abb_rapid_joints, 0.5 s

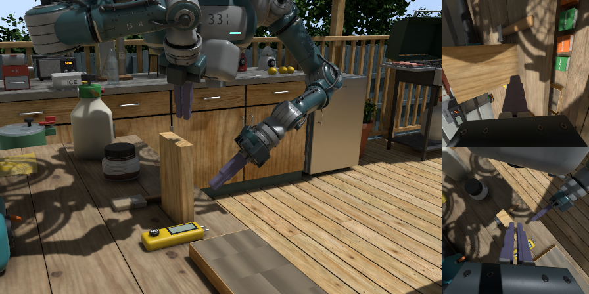R joints 71 47 -72 119 110 -98 120, 195 -120 239, -44 17 -88, 67 72 -19, 5. L joints 21 37 -70 107 68 -37 44, 198 -48 69, -3 -79 -61, -1 61 -79, 0. Torso joints 737. Camera 1005 -446 431, -85 43 -29, 45 89 1
T_ROB_R: MoveAbsJ [71.4,46.6,-72.0,119.0,109.5,-98.1,119.5], vmax, fine, tool0;
T_ROB_R: g_MoveTo 4.8;
T_ROB_L: MoveAbsJ [21.1,36.5,-70.4,106.9,68.4,-36.7,44.4], vmax, fine, tool0;
T_ROB_L: g_MoveTo 0.0;
Set_torso [737.2];

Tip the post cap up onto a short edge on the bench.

T_ROB_R: MoveAbsJ [70.8,54.0,-63.5,129.5,117.4,-86.8,125.7], vmax, fine, tool0;
T_ROB_R: g_MoveTo 71.8;
T_ROB_L: MoveAbsJ [17.3,54.6,-66.0,109.3,94.1,-34.6,18.4], vmax, fine, tool0;
T_ROB_L: g_MoveTo 63.6;
